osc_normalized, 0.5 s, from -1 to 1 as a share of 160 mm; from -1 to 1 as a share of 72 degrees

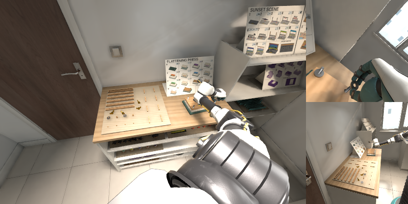R 218 -810 93, -13 -28 -95, -40 -86 31, 15, tips 15 31 124, 23 62 126, 6 60 125, -10 43 56, -22 42 51. Base. Head -40 46. Camera 53 -59 707, 53 -44 -72, -64 -77 0

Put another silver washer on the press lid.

[0.004, -0.018, -0.045, 0.047, -0.018, -0.001, 0.99, 0.000, 0.000, 0.000, 0.000, 0.000, 0.000, 0.000, 0.000, 0.000, 0.000, 0.000, 0.000, 0.000, 0.000, 0.000, 0.000, 0.000, 0.000, 0.000, 0.000]
